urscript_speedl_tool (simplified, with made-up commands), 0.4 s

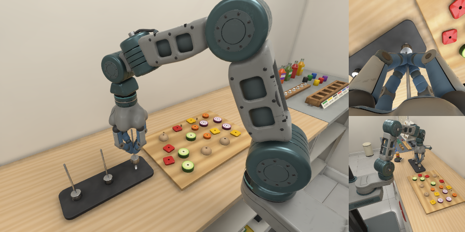R -132 408 483, 0 100 0, 77 0 -64, 0, tips 0 -8 157, 8 0 157, 0 9 158, -9 0 157. Base. Camera 516, 0 52 86, 100 1 0

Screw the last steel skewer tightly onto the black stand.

speedl(in_tool([0.000, -0.001, 0.054, 0.00, 0.00, 0.00]), a=5)
rq_move(255)
set_thumb([0.000, 0.000, 0.000])
set_index([0.000, 0.000, 0.000])
set_middle([0.000, 0.000, 0.000])
set_ring([0.000, 0.000, 0.000])
set_base([0.000, 0.000, 0.000])
